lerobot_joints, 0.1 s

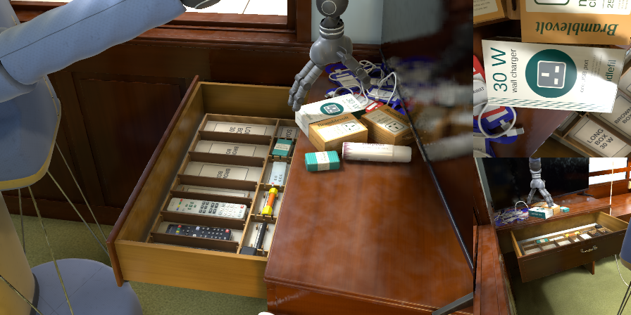R joints 115 9 -124 75 -67 30 -40, 913 -12 940, 1 0 -100, -97 -25 -1, 152, tips 0 -107 167, 15 105 169, -15 105 169. Torso joints 593. Base. Camera 589 -1397 1823, 4 79 -61, 99 -9 -7
{"j1.pos": 114.6, "j2.pos": 9.3, "j3.pos": -124.2, "j4.pos": 75.1, "j5.pos": -66.7, "j6.pos": 30.2, "j7.pos": -39.5, "grip.pos": 100, "thumb_x.pos": 0.0, "thumb_y.pos": -106.8, "thumb_z.pos": 167.4, "index_x.pos": 15.2, "index_y.pos": 105.3, "index_z.pos": 169.0, "middle_x.pos": -15.2, "middle_y.pos": 104.8, "middle_z.pos": 168.9, "t1.pos": 593.0, "forward.pos": 0.0, "left.pos": 0.0, "turn_left.pos": 0.0}

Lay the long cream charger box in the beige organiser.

{"j1.pos": 114.4, "j2.pos": 9.3, "j3.pos": -124.2, "j4.pos": 75.2, "j5.pos": -66.5, "j6.pos": 29.9, "j7.pos": -39.4, "grip.pos": 100, "thumb_x.pos": 0.0, "thumb_y.pos": -103.8, "thumb_z.pos": 168.4, "index_x.pos": 15.2, "index_y.pos": 103.3, "index_z.pos": 169.9, "middle_x.pos": -15.2, "middle_y.pos": 103.8, "middle_z.pos": 168.9, "t1.pos": 592.9, "forward.pos": -0.2, "left.pos": 0.0, "turn_left.pos": 0.0}
